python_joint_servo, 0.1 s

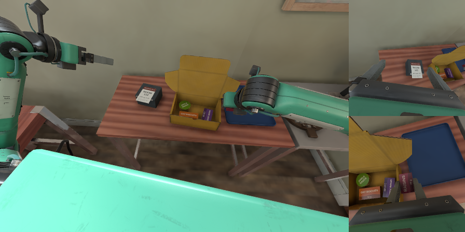R joints 76 43 -79 132 -129 93 80, 517 -137 111, 53 3 -85, 7 -100 1, 32. L joints 18 58 17 135 -107 87 25, 497 366 265, 74 -29 -61, -28 -95 12, 110. Torso joints 437. Base. Camera 125 16 532, 57 12 -81, 20 -98 0
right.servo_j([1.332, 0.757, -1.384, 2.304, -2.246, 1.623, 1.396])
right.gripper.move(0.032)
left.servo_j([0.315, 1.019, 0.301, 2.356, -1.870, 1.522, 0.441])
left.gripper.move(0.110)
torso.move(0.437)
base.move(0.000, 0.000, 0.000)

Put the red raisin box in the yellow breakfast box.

right.servo_j([1.348, 0.569, -1.411, 2.237, -2.270, 1.741, 1.555])
right.gripper.move(0.028)
left.servo_j([0.311, 1.017, 0.304, 2.357, -1.870, 1.522, 0.439])
